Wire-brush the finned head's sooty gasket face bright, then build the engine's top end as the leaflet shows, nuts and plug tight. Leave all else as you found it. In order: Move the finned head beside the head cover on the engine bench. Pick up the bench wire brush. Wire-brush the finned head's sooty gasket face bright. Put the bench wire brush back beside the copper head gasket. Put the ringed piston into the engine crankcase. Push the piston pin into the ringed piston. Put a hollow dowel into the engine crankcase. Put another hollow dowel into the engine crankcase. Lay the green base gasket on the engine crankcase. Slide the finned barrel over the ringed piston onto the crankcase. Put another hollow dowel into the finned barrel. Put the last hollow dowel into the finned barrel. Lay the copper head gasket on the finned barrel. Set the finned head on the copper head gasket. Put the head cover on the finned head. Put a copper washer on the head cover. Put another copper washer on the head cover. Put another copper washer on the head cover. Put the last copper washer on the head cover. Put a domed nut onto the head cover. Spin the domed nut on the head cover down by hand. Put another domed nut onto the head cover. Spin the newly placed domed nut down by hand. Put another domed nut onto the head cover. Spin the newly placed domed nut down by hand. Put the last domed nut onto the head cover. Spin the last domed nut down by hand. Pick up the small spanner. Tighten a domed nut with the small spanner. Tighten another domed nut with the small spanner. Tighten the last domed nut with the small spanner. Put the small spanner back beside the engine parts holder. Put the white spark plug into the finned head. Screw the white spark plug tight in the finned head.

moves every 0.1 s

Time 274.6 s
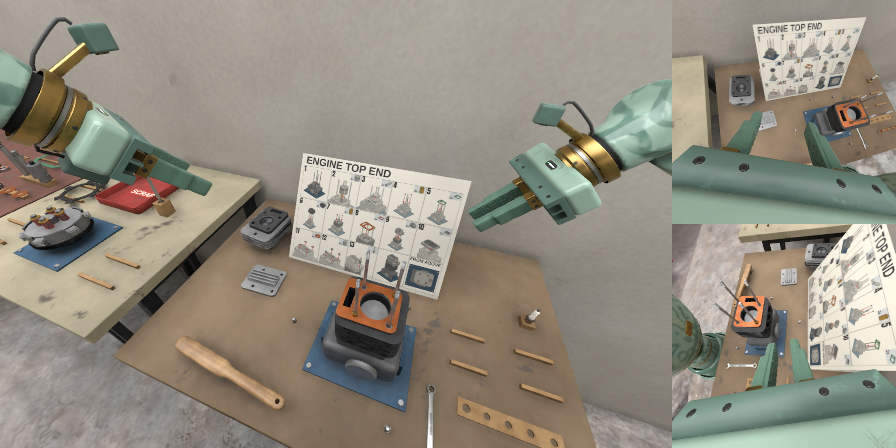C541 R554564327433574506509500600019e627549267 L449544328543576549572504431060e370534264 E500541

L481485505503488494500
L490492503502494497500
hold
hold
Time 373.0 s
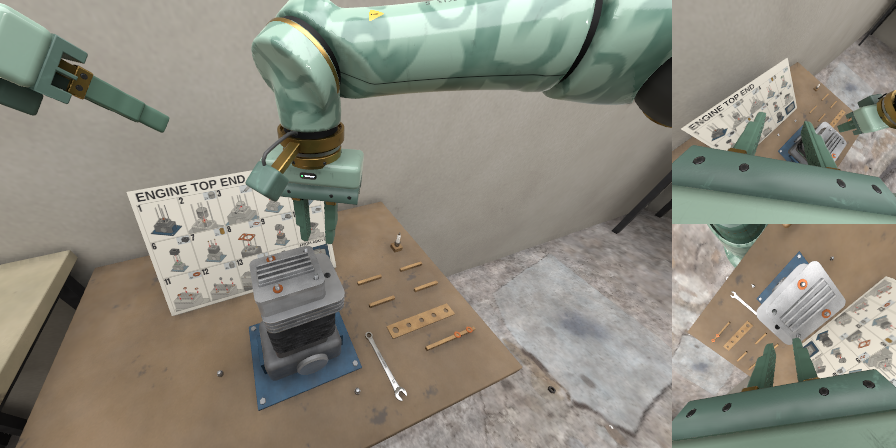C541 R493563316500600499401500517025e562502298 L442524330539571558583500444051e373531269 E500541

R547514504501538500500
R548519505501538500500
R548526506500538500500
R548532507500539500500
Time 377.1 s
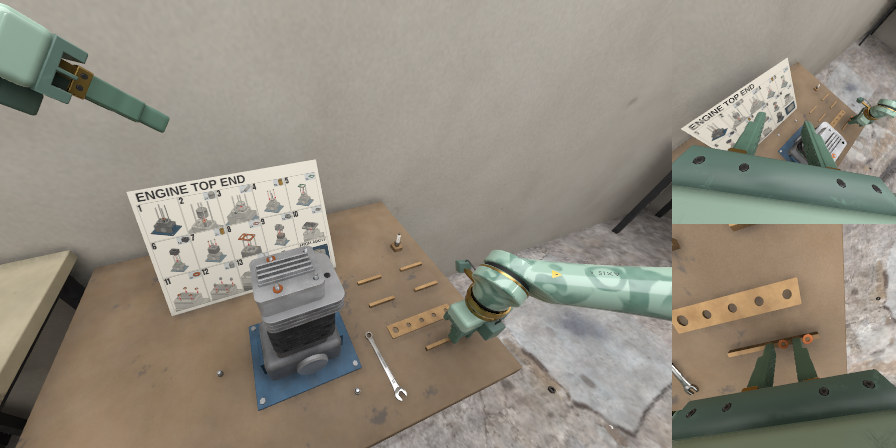C541 R567637313499600500594501535025e621549276 L442524330539571558583500444051e373531269 E500541

R500503499
R500503500
R500500500
hold
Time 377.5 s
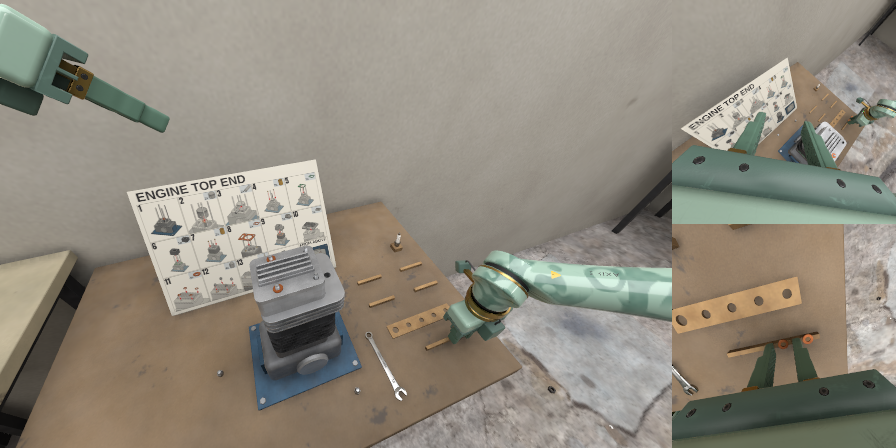C541 R567637313499600500594501535025e621549276 L442524330539571558583500444051e373531269 E500541

hold
hold
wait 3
R500500500500500500475
hold
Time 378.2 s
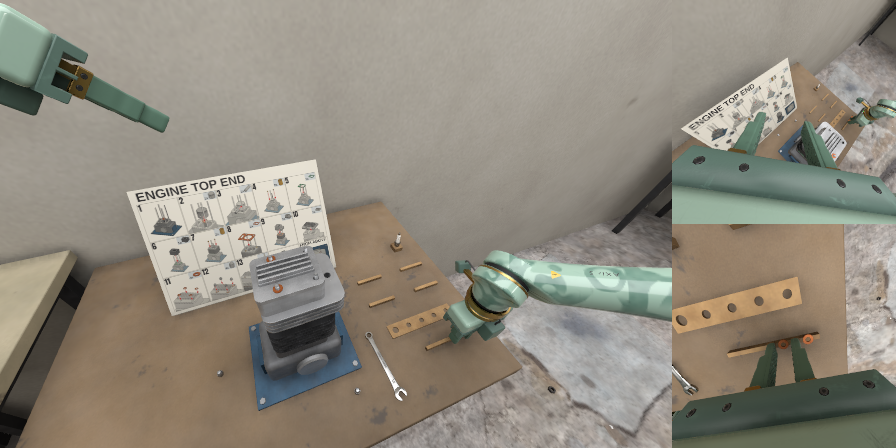C541 R567637313499600500594501535013e621549276 L442524330539571558583500444051e373531269 E500541

hold
hold
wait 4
R500493499
R499485499
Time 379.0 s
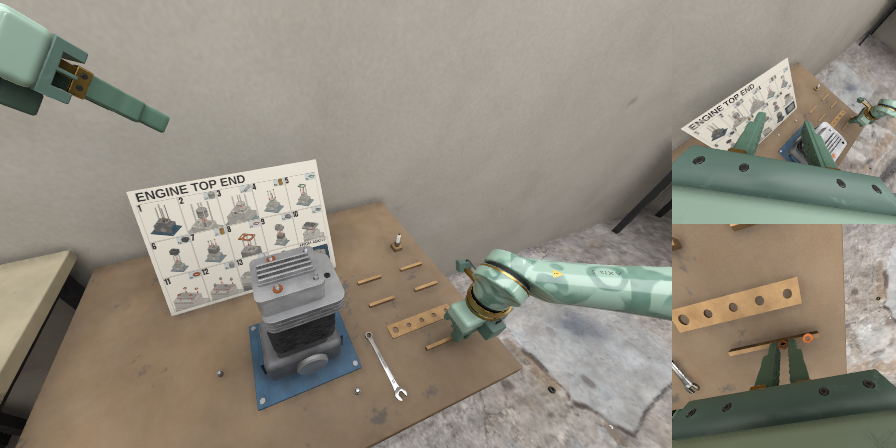C541 R567635313499600500594501535013e621549276 L442524330539571558583500444051e373531268 E500541

R495475499
R488468498
R475461497
R463456496
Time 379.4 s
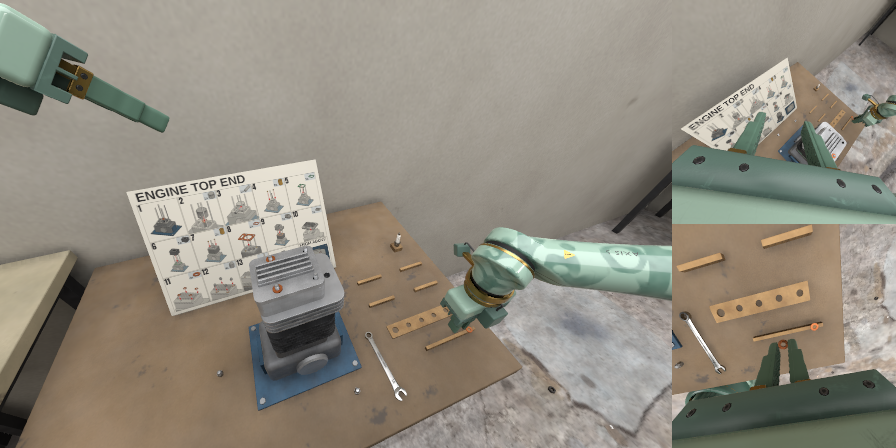C541 R559621312499600500594500535013e620544277 L442524330539571558583500444051e373531269 E500541

R458453494
R458453494
R460453495
R460452495
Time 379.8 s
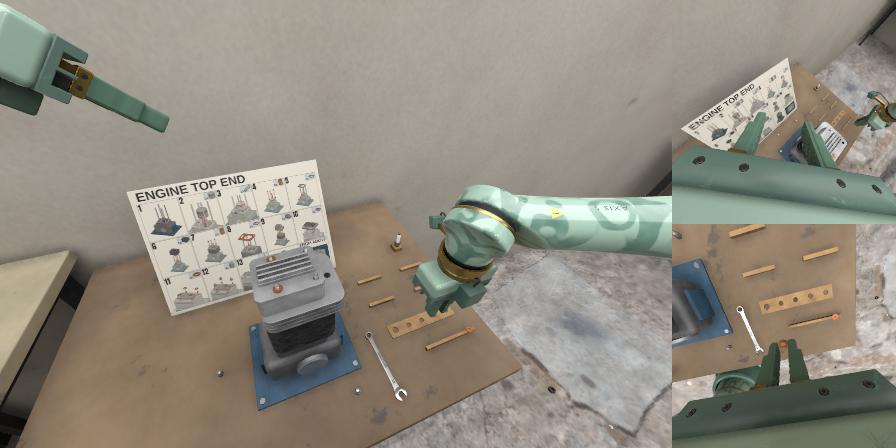C541 R544604310500600500594500535013e612536286 L442524330539571558583500444051e373531269 E500541

R461451495e472472520
R461451495
R460453494
R457455494
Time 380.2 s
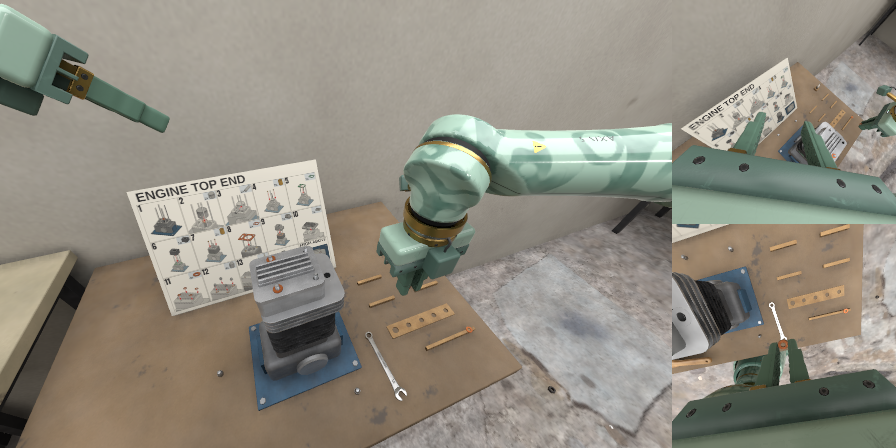C541 R526581308500600500594500535013e599524294 L442524330539571558583500444051e373531269 E500541

R453460494
R450465494
R453475493
R458484494
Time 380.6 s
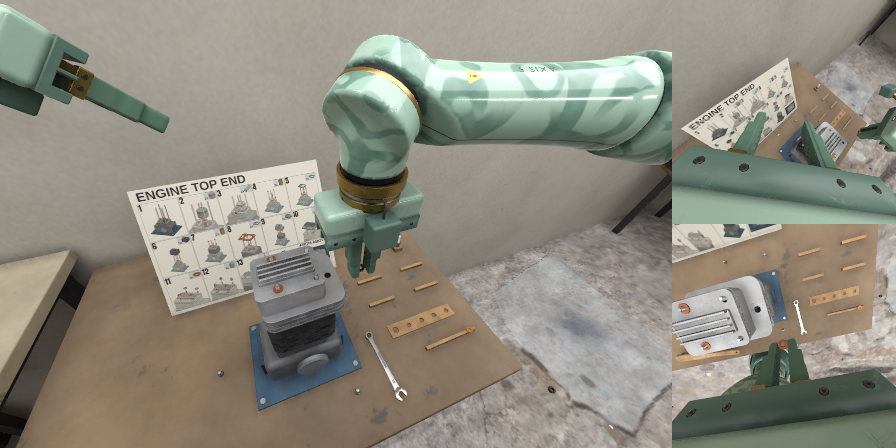C541 R506568305500600500594500535013e580515300 L442525330539571558583500444051e373531269 E500541

R465491496
R472496497
R480499497500499500500
R486500498
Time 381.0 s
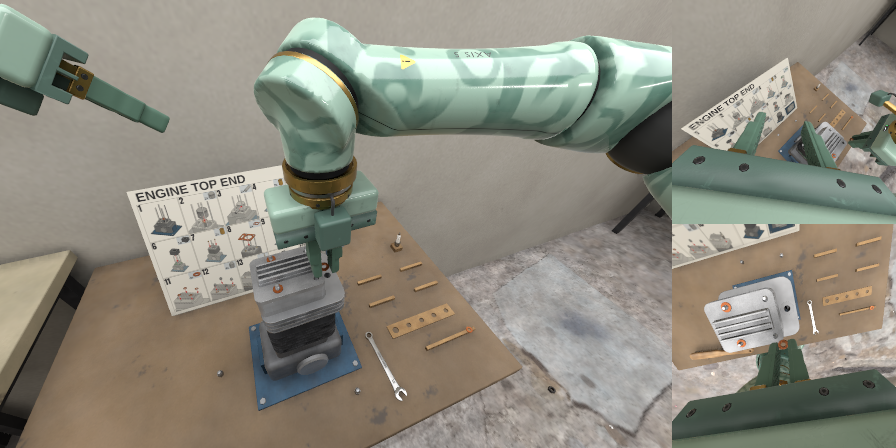C541 R495566304501600500593500536013e567513302 L442524330539571558583500444051e373531269 E500541

R491500499
R494500499
hold
R499500499
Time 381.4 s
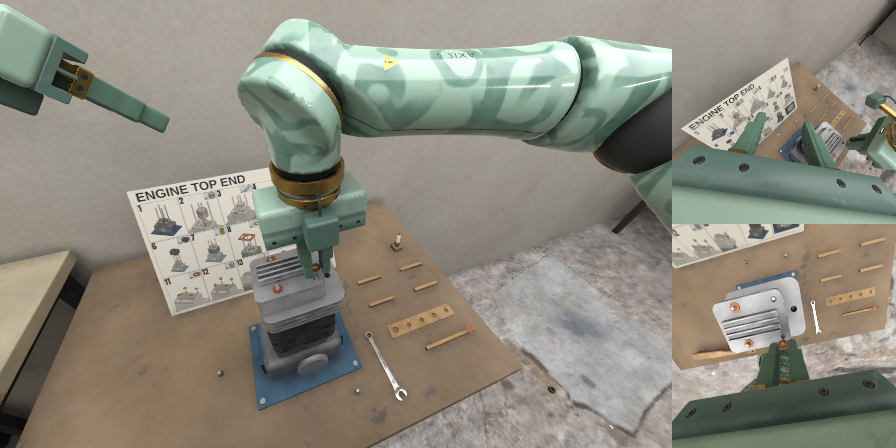C541 R492566304500600500593500536013e564513302 L442524330539571558583500444051e373531269 E500541

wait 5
R500500500
R500502500
R500503500
R501504500
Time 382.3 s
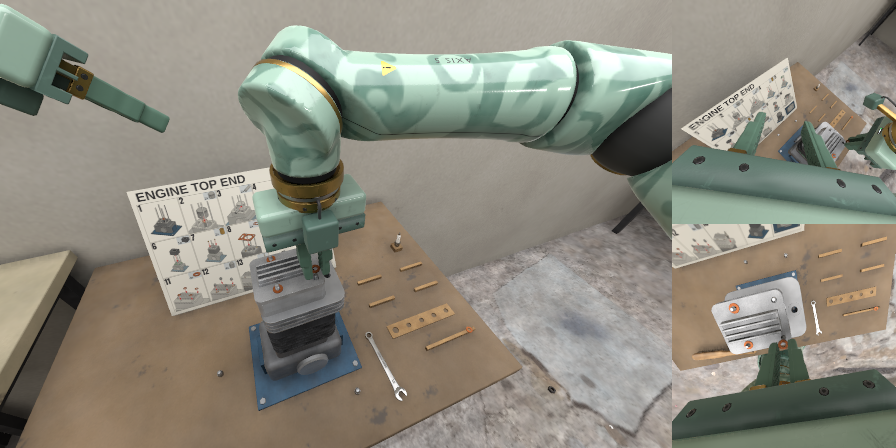C541 R492567304500600500593500536013e564514302 L442524330539571558583500444051e373531269 E500541

R501504500
R500503501
R500503500
R500503500
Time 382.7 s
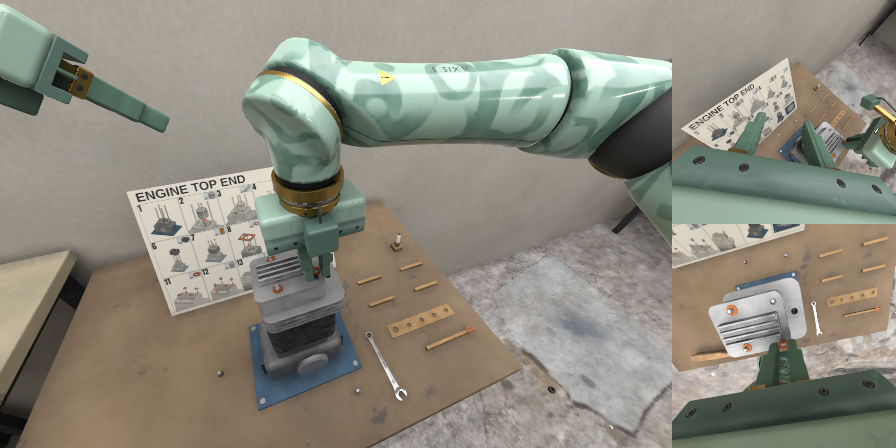C541 R492569304501600500593500536013e564515302 L442524330539571558583500444051e373531269 E500541

R501503500
R500503500
R500503499
R500503499
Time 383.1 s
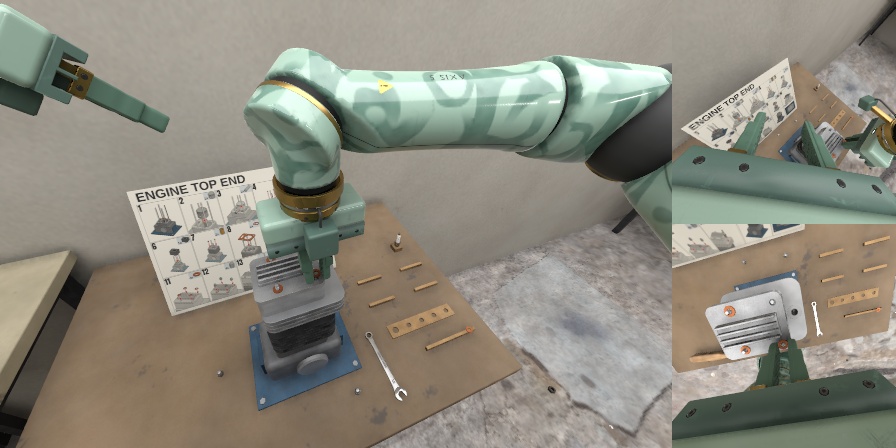C541 R493571305501600500593500536013e564516303 L442524330539571558583500444051e373531269 E500541

R500503499
R500503499
R500503499
R500503500
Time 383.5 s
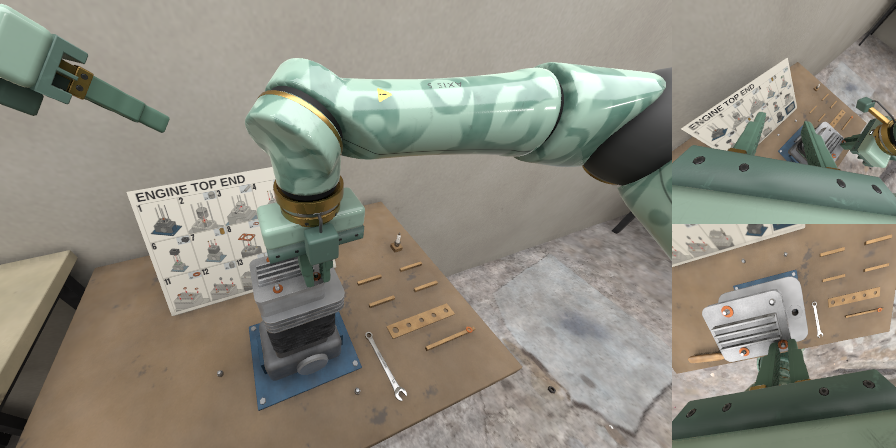C541 R492572304501600500593500536013e564517303 L442524330539571558583500444051e373531269 E500541

R500503500
R500503500
R500500499
hold
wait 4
